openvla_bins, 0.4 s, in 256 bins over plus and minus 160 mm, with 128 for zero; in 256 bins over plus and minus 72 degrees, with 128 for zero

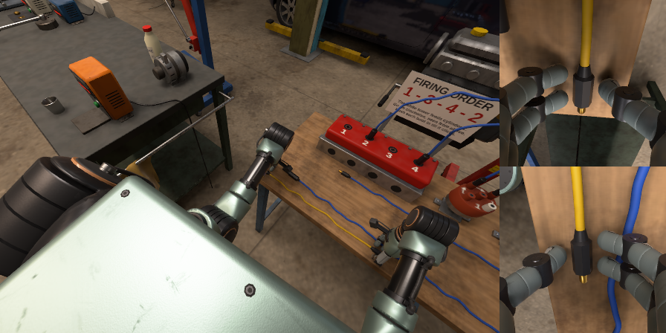R 407 268 638, 4 58 81, 67 -62 41, 24, tips 0 -22 145, 12 20 147, -12 19 147. L 67 16 809, -8 44 90, -67 64 -38, 24, tips 0 21 146, 12 -20 147, -12 -19 147. Base. Camera 695, 0 -56 -83

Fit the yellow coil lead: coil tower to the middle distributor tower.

128 128 128 128 128 128 23 128 134 128 128 122 128 128 121 128 128 129 129 128 128 128 22 128 122 128 128 134 128 128 134 128 128 128 128
